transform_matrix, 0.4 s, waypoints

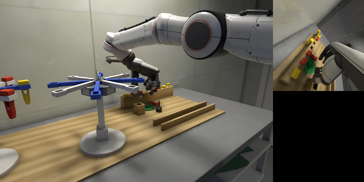R 785 107 67, -22 -9 -97, 29 -96 3, 21, tips 24 37 155, 24 97 157, 9 62 106, -14 57 94, -30 55 85. Base. Camera 64 407 329, 91 -31 -29, -33 -94 -2
matrix: 0.929 0.295 -0.224 0.785 0.280 -0.955 -0.095 0.107 -0.242 0.025 -0.970 0.067; gripper: 0.021; thumb: 0.024 0.037 0.155; index: 0.024 0.097 0.157; middle: 0.009 0.062 0.106; ring: -0.014 0.057 0.094; little: -0.030 0.055 0.085
base: 0.000 0.000 0.000

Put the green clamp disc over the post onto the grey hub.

matrix: 0.930 0.302 -0.208 0.785 0.287 -0.953 -0.098 0.106 -0.228 0.031 -0.973 0.013; thumb: 0.024 0.036 0.155; index: 0.023 0.097 0.157
